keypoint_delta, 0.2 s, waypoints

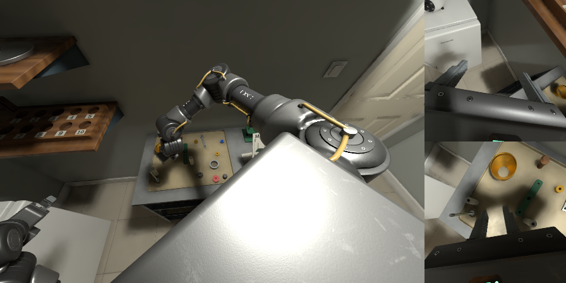R -232 636 377, -36 88 30, 63 0 77, 31. L -546 474 67, -61 69 38, 54 0 84, 110. Base. Head -41 54. Camera 811, 0 81 59, 100 0 0

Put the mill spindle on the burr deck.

R466498470488495481466495486 L500500500 B500500500
